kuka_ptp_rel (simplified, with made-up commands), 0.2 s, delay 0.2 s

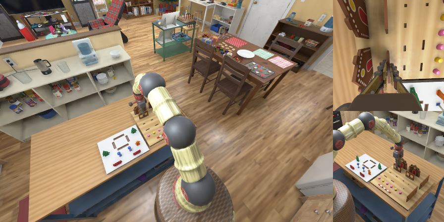R joints 8 45 24 68 1 43 86, 727 -92 937, 0 1 -100, -100 6 0, 7. Torso joints 361. Base. Camera 43 146 1846, 50 -36 -78, -58 -81 0

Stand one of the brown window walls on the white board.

PTP_REL {A1 -1.32, A2 -2.46, A3 0.22, A4 1.87, A5 -0.02, A6 0.28, A7 -2.66}
GRIP(0.0)
